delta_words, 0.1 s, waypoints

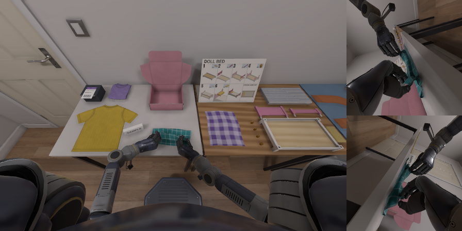R 66 664 272, 3 31 95, -100 -4 5, 12, tips 15 32 125, 21 59 125, 4 59 125, -13 59 122, -28 62 109. L -108 661 297, 21 40 89, -98 9 19, 12, tips 15 -32 125, 21 -58 125, 4 -59 126, -12 -59 122, -27 -62 109. Base. Head 0 56. Camera 1486, 0 83 56, 100 0 0

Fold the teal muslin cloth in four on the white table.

R right 0 tipaway 0 open 3t500500500i500503500m500503500r500503500l500502500 L right 1 tipaway 0 open 3t500500499i500497500m500497500r500497500l500497500 B500499500 E499500
